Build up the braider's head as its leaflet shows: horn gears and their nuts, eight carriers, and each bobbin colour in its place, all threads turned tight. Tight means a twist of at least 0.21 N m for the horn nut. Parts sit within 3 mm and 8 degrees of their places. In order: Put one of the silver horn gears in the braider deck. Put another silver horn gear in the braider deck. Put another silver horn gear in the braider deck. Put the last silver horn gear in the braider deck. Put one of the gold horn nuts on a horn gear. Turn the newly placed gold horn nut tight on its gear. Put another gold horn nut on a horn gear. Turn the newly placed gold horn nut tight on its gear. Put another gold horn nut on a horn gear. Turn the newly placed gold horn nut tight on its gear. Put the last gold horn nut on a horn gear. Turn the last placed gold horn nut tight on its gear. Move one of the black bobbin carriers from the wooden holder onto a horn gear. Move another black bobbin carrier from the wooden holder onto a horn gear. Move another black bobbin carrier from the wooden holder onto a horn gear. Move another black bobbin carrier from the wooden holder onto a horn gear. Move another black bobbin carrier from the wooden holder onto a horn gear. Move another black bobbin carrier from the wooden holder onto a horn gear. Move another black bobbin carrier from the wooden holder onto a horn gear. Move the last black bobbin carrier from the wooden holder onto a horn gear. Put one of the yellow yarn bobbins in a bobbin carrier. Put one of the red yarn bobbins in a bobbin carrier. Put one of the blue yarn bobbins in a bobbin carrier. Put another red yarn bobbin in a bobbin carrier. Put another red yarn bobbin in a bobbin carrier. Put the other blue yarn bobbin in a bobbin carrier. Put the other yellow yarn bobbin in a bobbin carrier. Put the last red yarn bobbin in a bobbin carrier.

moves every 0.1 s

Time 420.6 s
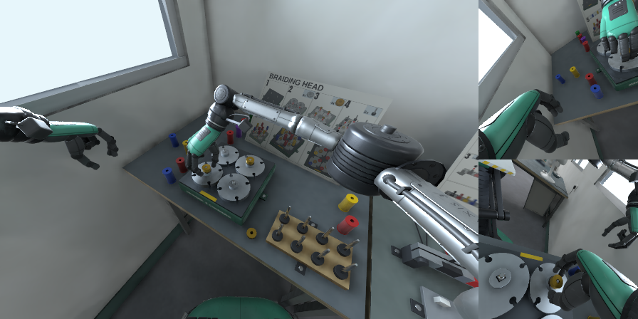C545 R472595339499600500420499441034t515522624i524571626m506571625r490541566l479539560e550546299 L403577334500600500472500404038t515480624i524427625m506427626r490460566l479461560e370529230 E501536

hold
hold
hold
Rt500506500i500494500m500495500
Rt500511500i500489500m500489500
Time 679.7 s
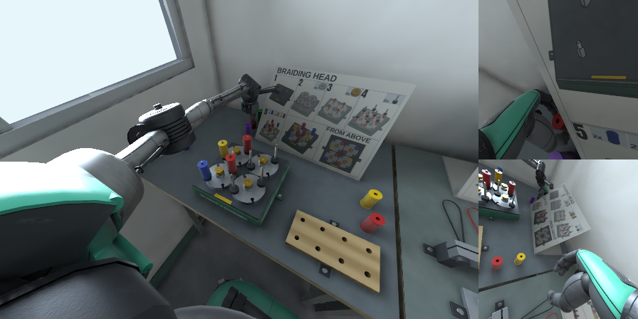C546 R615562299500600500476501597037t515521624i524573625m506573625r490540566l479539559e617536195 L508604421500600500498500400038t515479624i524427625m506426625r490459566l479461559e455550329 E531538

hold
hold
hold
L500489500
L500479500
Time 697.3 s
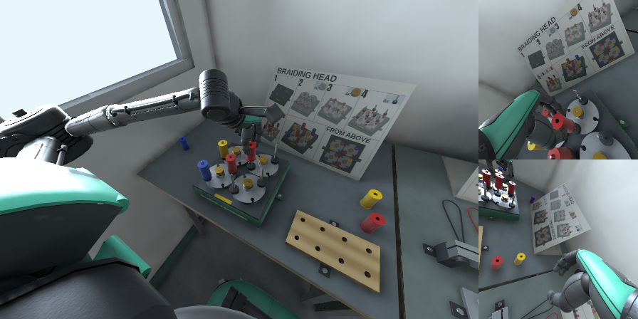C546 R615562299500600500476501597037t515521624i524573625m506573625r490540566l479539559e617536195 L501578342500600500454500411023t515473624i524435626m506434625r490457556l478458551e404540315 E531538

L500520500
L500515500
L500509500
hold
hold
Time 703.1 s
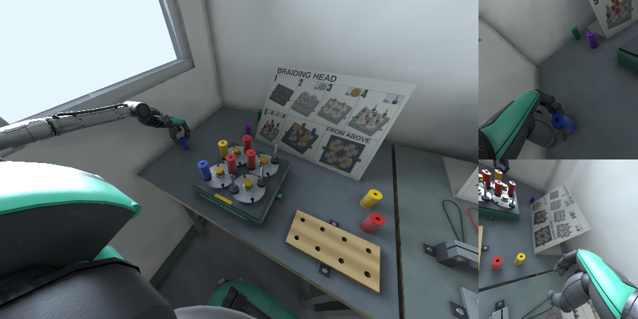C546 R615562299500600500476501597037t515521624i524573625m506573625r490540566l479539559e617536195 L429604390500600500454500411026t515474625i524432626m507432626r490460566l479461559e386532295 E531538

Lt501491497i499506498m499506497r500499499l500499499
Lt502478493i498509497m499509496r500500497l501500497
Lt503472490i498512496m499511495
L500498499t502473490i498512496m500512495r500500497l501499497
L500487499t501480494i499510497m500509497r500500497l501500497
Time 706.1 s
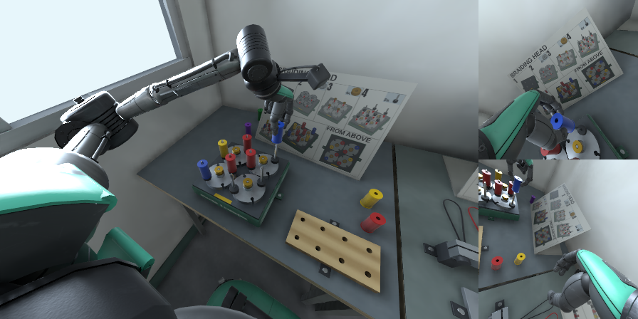C546 R615561298500600499476501597037t515521624i524573625m506573625r490540566l479539559e617536195 L521566347500600500443500418023t515472624i524435625m506433625r490457556l478458551e424540326 E531538

Lt502483495
hold
hold
L500502499
L500504499
L500505499
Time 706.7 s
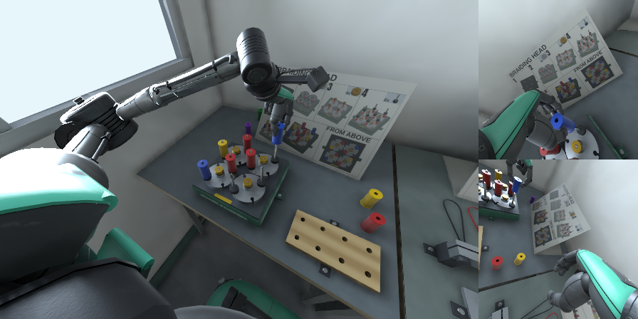C546 R615561298500600500476501597037t515521624i524573625m506573625r490540566l479539559e617536195 L521567347500600500443500418023t515472624i524434625m506433625r490457556l478458551e424541326 E531538

L500506499
L500508499e497499499
L500509500
L500506500
hold
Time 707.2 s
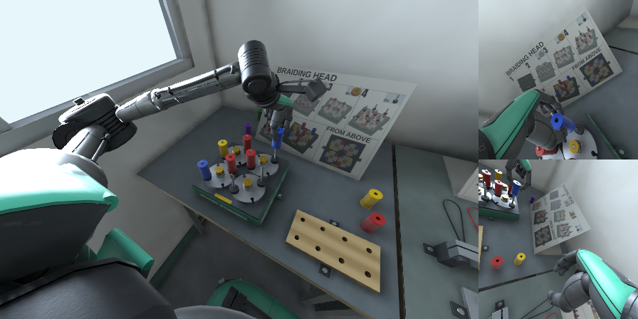C546 R615562299500600500476501597037t515521624i524573625m506573625r490540566l479539559e617536195 L521570347500600500443500418023t515472624i524434625m506433625r490457556l478458551e423541326 E531538

hold
hold
L500507500
L500516500
L500522500
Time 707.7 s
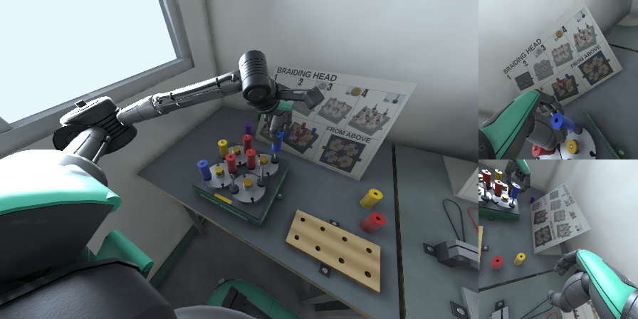C546 R615562299500600500476501597037t515521624i524573625m506573625r490540566l479539559e617536195 L521575347500600500443500418023t515472624i524434625m506433625r490457556l478458551e423542325 E531538

L500522499
L500522499
L500521499
L500515500
L500509500
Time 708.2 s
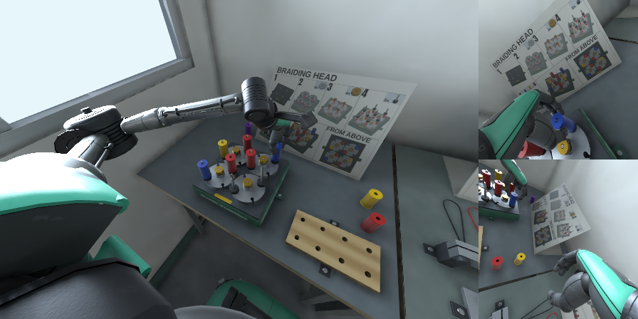C546 R615562299500600500476501597037t515521624i524573625m506573625r490540566l479539559e617536195 L521584347500600500443500418023t515472624i524434625m506433625r490457556l478458551e422546324 E531538

hold
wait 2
Lt501492498i499504499m500505499
Lt500501500i500501500m500501500
Li500499500m500499500
Lt500501500i500498500m500498500
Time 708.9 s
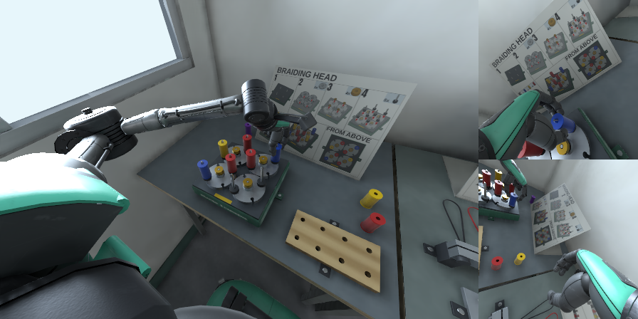C546 R615562299500600500476501597037t515521624i524573625m506573625r490540566l479539559e617536195 L521585347500600500443500418025t515474624i524434625m506433625r490457556l478458551e422546324 E531538

Lt500501500i500497500m500497500
Lt500502500i500497500m500497500
Lt500505500i500495500m500496500r500501504l501502502
Lr500501503l500501503
Lr500502507l501502506
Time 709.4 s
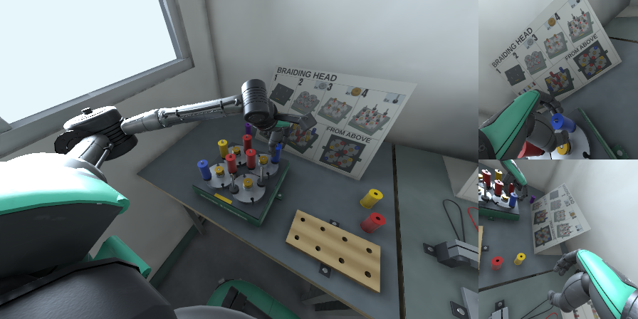C546 R615562299500600500476501597037t515521624i524573625m506573625r490540566l479539559e617536195 L521585347500600500443500418035t515478624i524428625m506428625r490458558l478459553e422546324 E531538

Lm500499500r500501504l500501504
R495505502500501500500 L500493500i499499500
R486513506500503500500 L500482500r500500502l500500502
R475524510500506500500 L501469504500502500500r500500502
R466532514500509500500 L502459512500504500500r500500502
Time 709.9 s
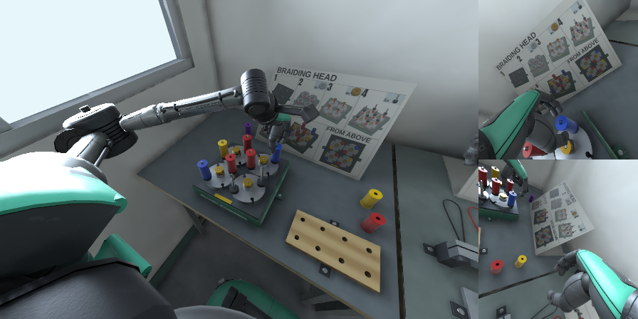C546 R610566301500600499480501598037t515521624i524573625m506573625r490540566l479539559e617537196 L521579347500600500442500418038t515480624i523427625m506427625r490459564l478460558e422545325 E531538

R462536516500512500500 L502454521500505500500r500500502l500500501e507482505
R460538517500513500500 L503453527500506500500
R461538516501513500500 L504454531500507500500
R463540515501513500500 L505456533500508500500l501501501
R471537512501510500500 L504459534501507500500
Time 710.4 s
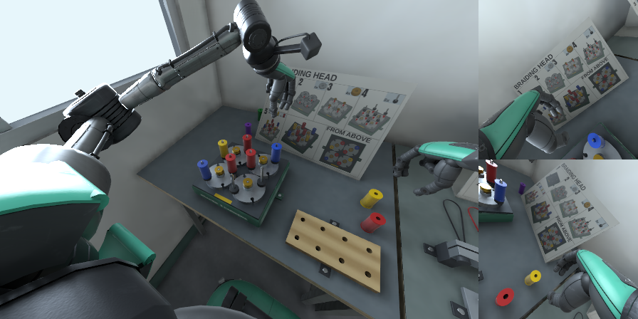C546 R591585309500600500501500600037t515521624i524573625m506573625r490540566l479539559e617543204 L523556360500600499433499425038t515480624i523427625m506427625r490459565l478461559e428537328 E531538

R480531508500507500500e497510514 L504462534501506500500
R489521504500504500500e498505508 L504471530501505500500
L503484523
R499503500 L501496514500502499500
L500499507
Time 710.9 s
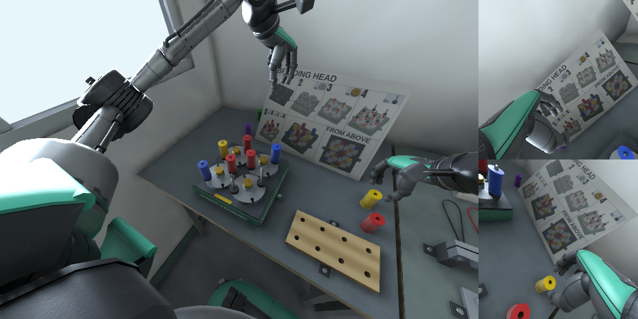C546 R585595312500600500508500600037t515521624i524573625m506573625r490540566l479539559e616546208 L525545373500600499428499431038t515480624i523427625m506427625r490459566l479461560e436533330 E531538

hold
hold
hold
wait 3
R501499499
hold
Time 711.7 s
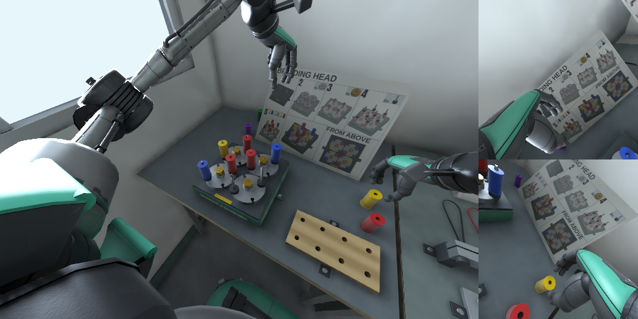C546 R585595312500600500508500600037t515521624i524573625m506573625r490540566l479539559e616546208 L525545374500600500428500431038t515480624i523427625m506427625r490459566l479461560e436533330 E531538

hold
hold
R499505501
R498510502
R498514502
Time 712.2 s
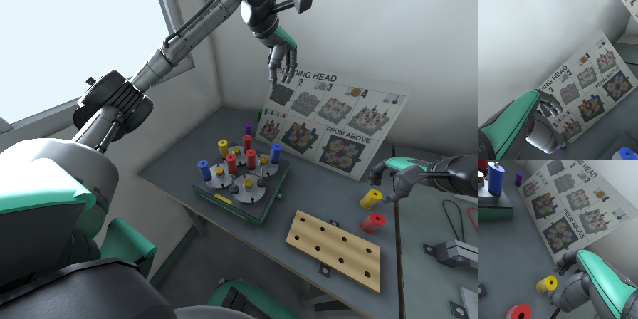C546 R585598312500600500508500600037t515521624i524573625m506573625r490540566l479539559e616547208 L525545374500600500428500431038t515480624i523427625m506427625r490459566l479461560e436533330 E531538

R500514501
R501515500
R500515499
R500512500
R500507500
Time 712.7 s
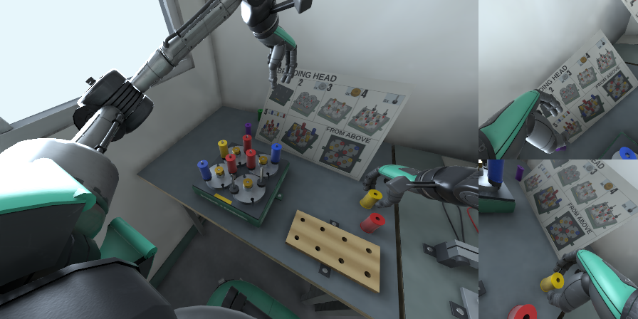C546 R585604312500600500508500600037t515521624i524573625m506573625r490540566l479539559e615550208 L525544374500600500428500431038t515480624i523427625m506427625r490459566l479461560e436533330 E531538

hold
hold
hold
Rt500505500i500495500m500495500
Rt500509500i500491500m500490500
Rt500507499i500498500m500497499
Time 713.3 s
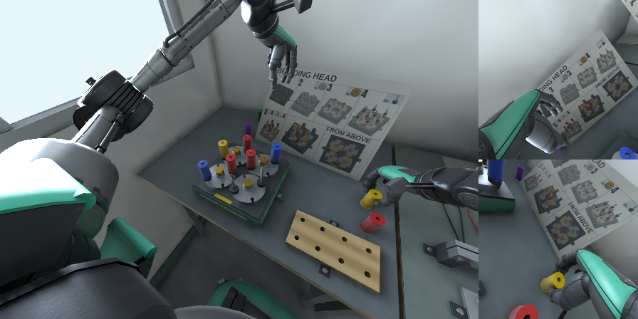C546 R585605312500600500508500600027t515526624i524567625m506567625r490540566l479539559e615550208 L525545374500600500428500431038t515480624i523427625m506427625r490459566l479461560e436533330 E531538

Rt500499500i500499500m500499500
Rt500506499i499497499m500496499
Rt501516496i499490498m500489497r500500497l500500498
Rt502528491i498486496m499486495l501500497
Rt503528490i499487496m499487495r500500497
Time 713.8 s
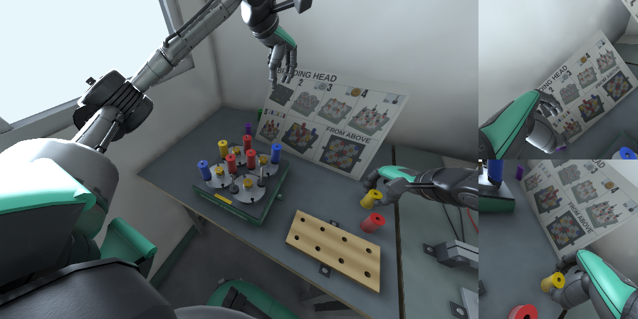C546 R585605312500600500508500600023t515528624i523566625m506566625r490540563l479539557e615550208 L525545374500600500428500431038t515480624i523427625m506427625r490459566l479461560e436533330 E531538

R497493500t503528490i498486496m499486495r500500497l501501497
R494482501t503527490r500500497
R484471503t503526491l500500498
R470467504t503524492i498487496m500488495r500500497l500500498
R458467506t502521493i499489497m500489496l500500498e497492525
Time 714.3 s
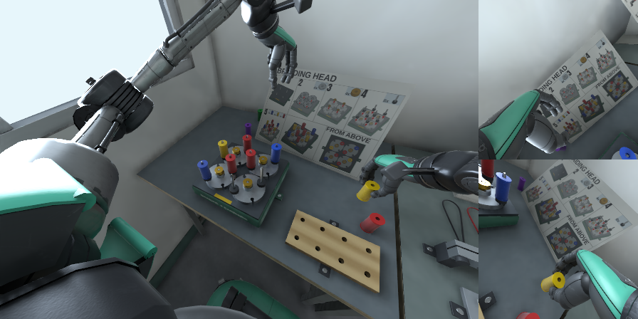C546 R579595313500600500508500600023t515528624i523566625m505565625r490540560l479540554e615548212 L525544374500600500428500431038t515480624i523427625m506427625r490459566l479461560e436533330 E531538

R452470507t502519494i499490497m500490496r500501497l500501498e494492532
R450474507t502518495i499491498m500491497l500501498e491493536
R449477507t502517495e488495538
R448477507t502516496i498492498m500492497r499501499l500501499e485495540
R448477508t502515496l500501499e482493542
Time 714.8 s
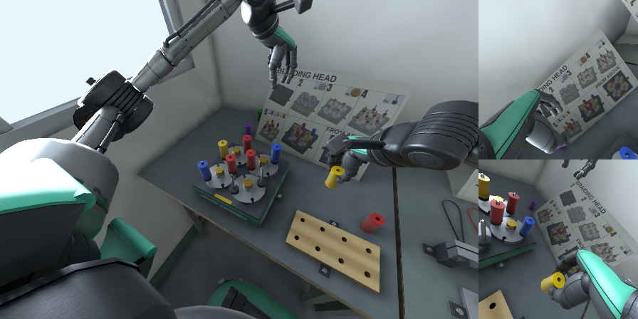C546 R554582317500600500508500600023t515528624i524566625m506565625r490541557l478541552e610545229 L525545374500600500428500431038t515480624i523427625m506427625r490459566l479461560e436533330 E531538

R449477508i499492498r500501499e478491542
R449478508m500493497r500502499e475490541
R448477508e472488540
R448478507 L500500499
R449479507
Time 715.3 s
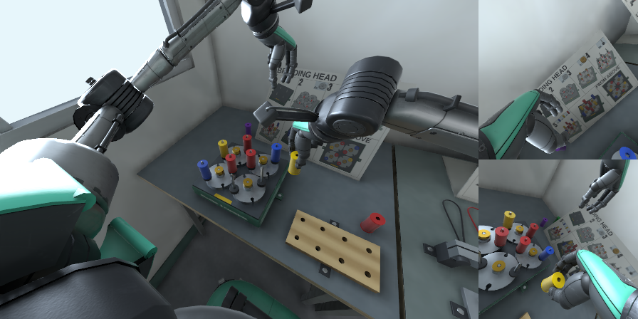C546 R528571321500600500508500600023t515527624i524566625m506565625r490543556l478542551e597539250 L525544374500600500428500431038t515480624i523427625m506427625r490459566l479461560e436533330 E531538

R450481507
R456489506
R466498505501500500500
R480504503
R492503501
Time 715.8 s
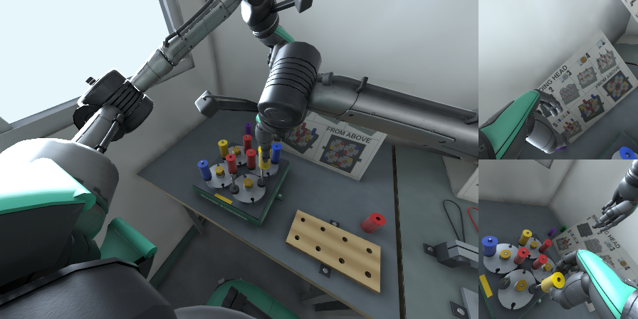C546 R509567324500600500508500600023t515527624i524566625m506565625r490543556l478542551e583536262 L525544374500600500428500431038t515480624i523427625m506427625r490459566l479461560e436533329 E531538

hold
hold
hold
R498501500
R497503500
R497504500
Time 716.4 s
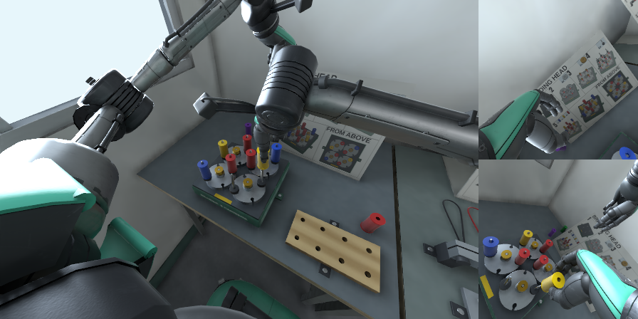C546 R508568324500600500508500600023t515527624i524566625m506565625r490543556l478542551e582537263 L525544374500600500428500431038t515480624i523427625m506427625r490459566l479461560e436533329 E531538

hold
R500502500
R500503500
R500507500
R500509500e501501499
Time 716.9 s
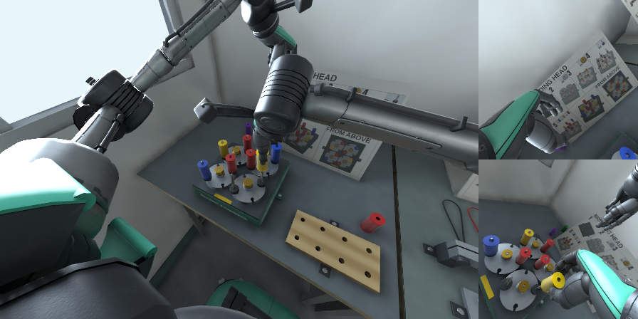C546 R508570325500600500508500600023t515527624i524566625m506565625r490543556l478542551e582538263 L525544374500600500428500431038t515480624i523427625m506427625r490459566l479461560e436533329 E531538

R500507499
hold
hold
hold
R500508500
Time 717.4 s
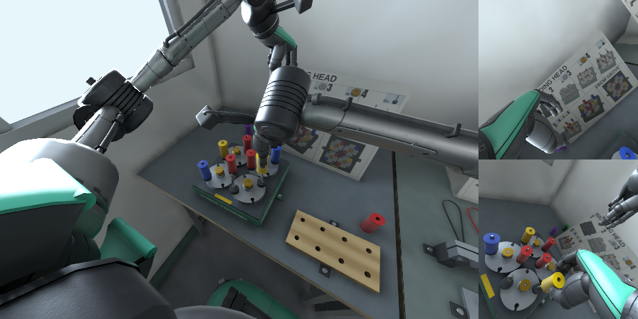C546 R508572324500600500508500600023t515527624i524566625m506565625r490543556l478542551e583538262 L525545374500600500428500431038t515480624i523427625m506427625r490459566l479461560e436533330 E531538

R500516500
R500522500
R500522500
R500521500
R499520499
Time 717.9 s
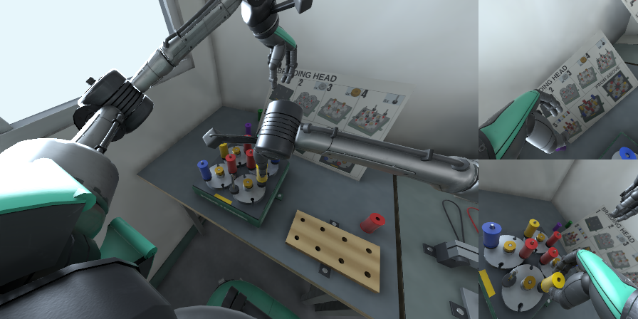C546 R508583325500600500508500600023t515527624i524566625m506565625r490543556l478542551e583543262 L525545374500600500428500431038t515480624i523427625m506427625r490459566l479461560e436533330 E531538

R500515499
R500509499
R500503500
hold
Rt501516495i498491497m501492497
hold
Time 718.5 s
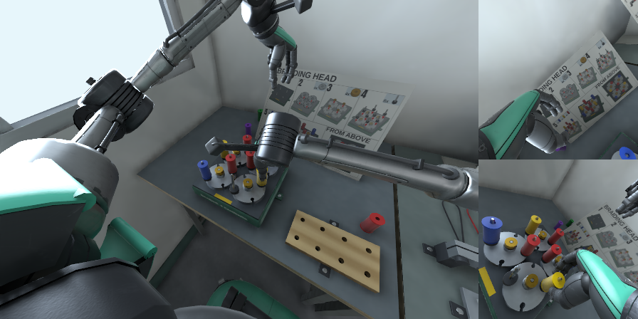C546 R508586325500600501508499600023t515527624i524565625m506565625r490543556l478542551e583545261 L525544374500600500428500431038t515480624i523427625m506427625r490459566l479461560e436533330 E531538

hold
Rt501509498i499496499m500496499
Rt500501500i500501500m499500500
Rt500499500m499501500
Ri500502500m499502500
Rt501498500i500502500m500502500
Rt501498500i500503500m500503500
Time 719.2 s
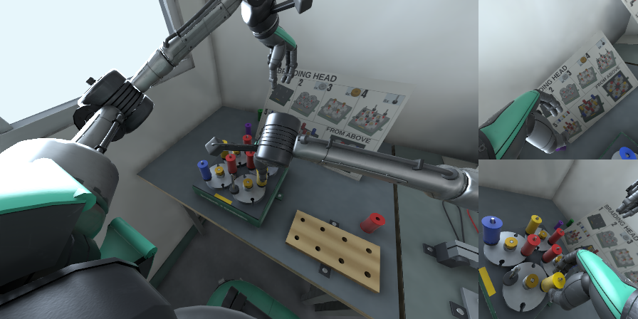C546 R508586325500600501508499600027t515525624i524567625m506567625r490543556l478542551e583545261 L525545374500600500428500431038t515480624i523427625m506427625r490459566l479461560e436533330 E531538

Rt500494500i500506500m500506500r500498504l500499503
Rt500496500i500505500r500499503
Rr500498507l501498506
Rr500500504l500499503
R500494500r500500504l500500503
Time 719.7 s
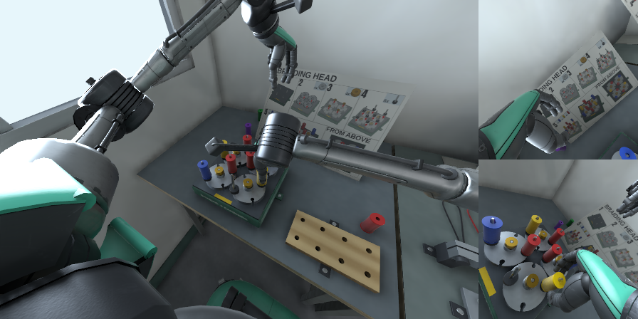C546 R508586325500600500508500600038t515520624i524573625m506573625r490541562l478540556e583545261 L525544374500600500428500431038t515480624i523427625m506427625r490459566l479461560e436533330 E531538

R500483499m501500500r500500502l500500502e500489502
R506476497r500500502
R518476492
R532485487499499500500r500500502l501500501
R543495482499498500500r500499501
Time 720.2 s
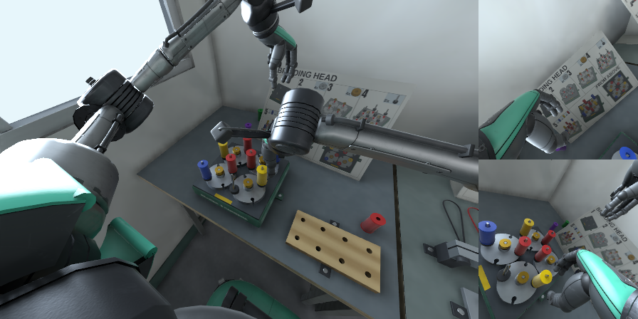C546 R512578322500600501508499600039t515520624i524573625m507573625r490541564l478540558e589541258 L525544374500600499428500431038t515480624i523427625m506427625r490459566l479461560e436533329 E531538

R549504479500497500500r500499501
R551509478500497500500r500499501l500499501e540504456
R551511479500497500500e537503452
R550511479499497500500e533503449
R549511479499497500500e528503447
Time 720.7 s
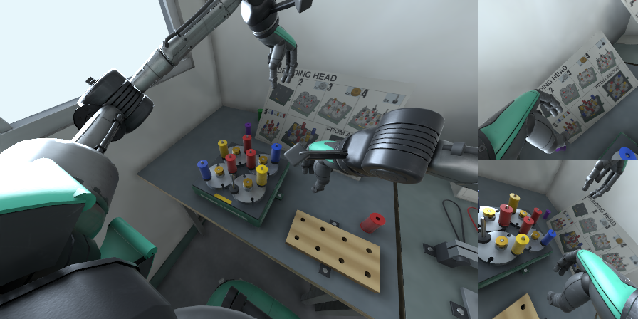C546 R539581311500600501503499600039t515520624i524573625m507573625r490540566l478539560e607543235 L525544374500600500428500431038t515480624i523427625m506427625r490459566l479461560e436533329 E531538

R550511479499497500500e524501445
R550512479500497500500e519499444
R550513479500497500500
R549514479500497500500
R547516480
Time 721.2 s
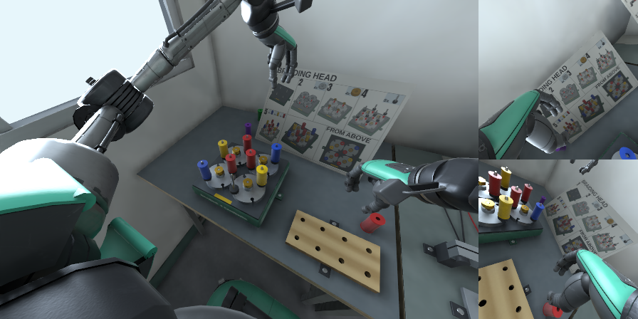C546 R564587300500600500497500600039t515520624i524573625m507573625r490540566l478539560e616543207 L525544374500600500428500431038t515480624i523427625m506427625r490459566l479461560e436533330 E531538

R539517483500498500500
R528518488
R516515493
R506508498
hold
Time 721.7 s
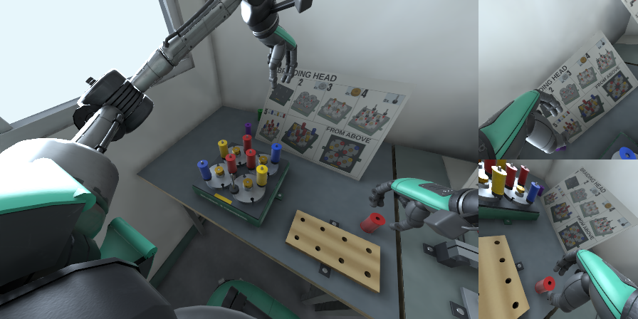C546 R577595295500600500495500600039t515520624i524573625m507573625r490540566l478539560e616543194 L525544374500600500428500431038t515480624i523427625m506427625r490459566l479461560e436533330 E531538

hold
hold
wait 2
R500505500
R501510500
R501514500
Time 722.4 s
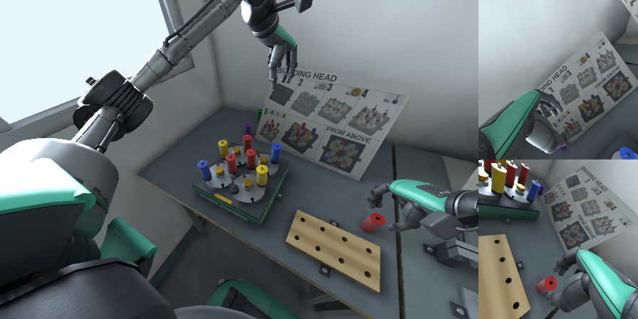C546 R577597295500600500495500600039t515520624i524573625m507573625r490540566l478539560e616544194 L525544374500600500428500431038t515480624i523427625m506427625r490459566l479461560e436533330 E531538

R500515500
R500516500
R500515500
R500511500
R500506500
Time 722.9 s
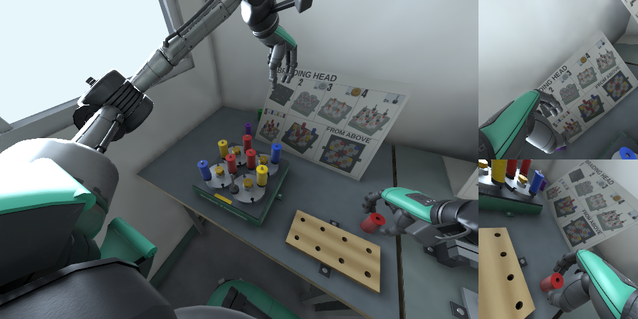C546 R577604295500600500495500600039t515520624i524573625m507573625r490540566l478539560e616546194 L525544374500600500428500431038t515480624i523427625m506427625r490459566l479461560e436533329 E531538

R500502500
hold
hold
Rt500502500i500498500m500497500
Rt500508500i500492500m500495500
Rt500510500i500490500m500495500
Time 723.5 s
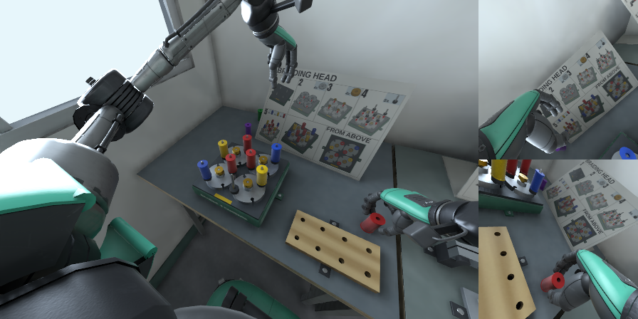C546 R577605295500600500495500600034t515522624i524571625m507571625r490540566l478539560e616547194 L525544374500600500428500431038t515480624i523427625m506427625r490459566l479461560e436533330 E531538

Rt500504500i500496500m500495500
Rt500498500m500495500
Rt501505499i499497499m500498499
Rt502517496i499491498m499494498r500500497l501501498
Rt502523493i499489497m499493496
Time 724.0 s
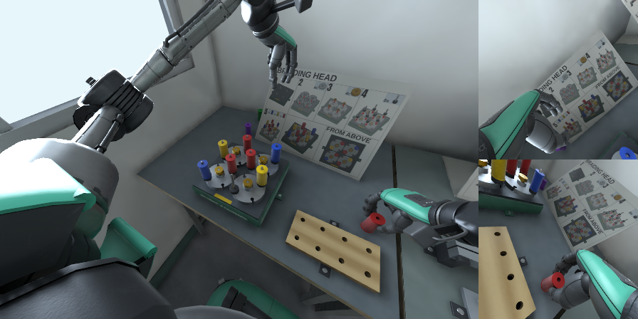C546 R577605295500600500495500600025t515527624i524567625m506566625r490540566l479539559e616547194 L525544374500600500428500431038t515480624i523427625m506427625r490459566l479461560e436533329 E531538

R500498500t502520494i499489497m499492497r500500497l501500497
R498486500500499500500i498488497r500500497l500500497
R494473501500497500500t501517495r500500497
R483462504500495500500r500500497l500500498e502488512
R470459508499493500500t501516495i499489497m500493498r500500497l501501498
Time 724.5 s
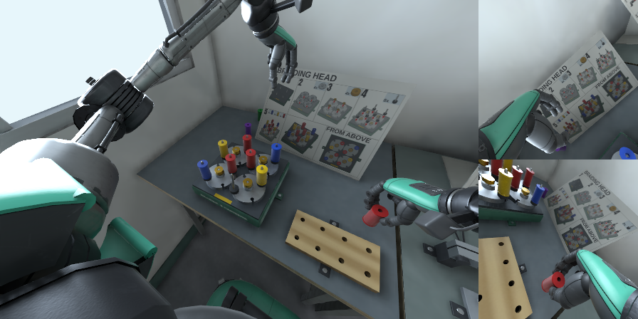C546 R573594296500600501491499600023t515528624i524566626m506565625r490540560l479539555e616544196 L525544374500600500428500431038t515480624i523427625m506427625r490459566l479461560e436533330 E531538

R458463511499491500500l501501498
R452470513500490500500t502515496i499490497m500494498r500501497l500501498
R448477514500489500500t502514496l500500498
R446480514500488500500l500501498
R445483514500487500500i498491498r499501499e487495550
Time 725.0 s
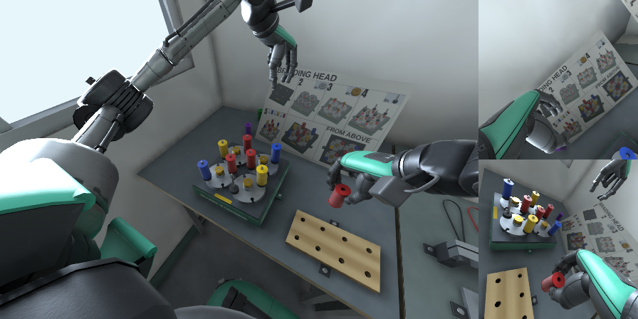C546 R548580303500600500472500596023t515528624i524566625m506565625r490541557l479541552e615543217 L525544374500600500428500431038t515480624i523427625m506427625r490459566l479461560e436533330 E531538

R446483514500487500500m500495498l500501499
R446483515500487500500r500501499
R445483515500487501500r500501499
R445482515501487501500t501513496r500502499
R446482514501488501500t501515496i499490497m500494498e470490543
